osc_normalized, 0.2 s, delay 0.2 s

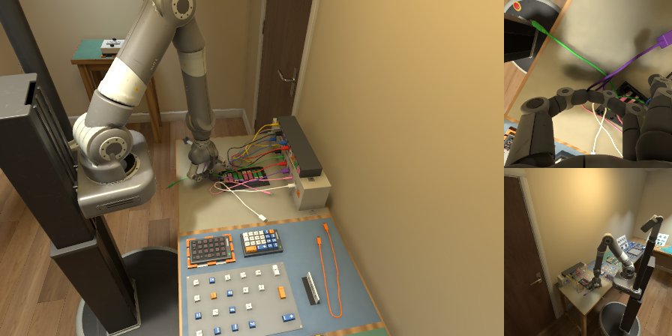R 357 131 850, 0 0 -100, 90 43 0, 0, tips 0 -11 157, 30 109 169, 0 7 160, -30 107 170. Base. Camera 150 -727 1716, 33 66 -68, 92 -39 7

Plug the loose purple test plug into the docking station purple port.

[-0.001, -0.001, -0.003, 0.000, 0.000, 0.000, 0.81, 0.000, 0.006, -0.002, 0.000, 0.015, -0.010, 0.000, -0.006, 0.000, 0.000, 0.000, 0.000, 0.000, 0.000, 0.000]
